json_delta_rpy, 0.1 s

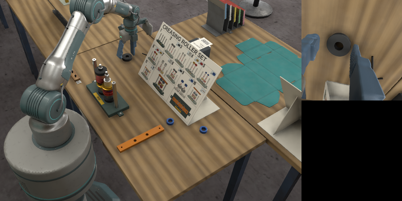R 663 221 28, -1 0 -100, 98 -20 -1, 68. Base. Camera -264 -873 1111, 49 50 -71, 71 -70 0

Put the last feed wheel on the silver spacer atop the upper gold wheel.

{"arm": {"position": {"x": -0.4, "y": 0.7, "z": -3.2}}}
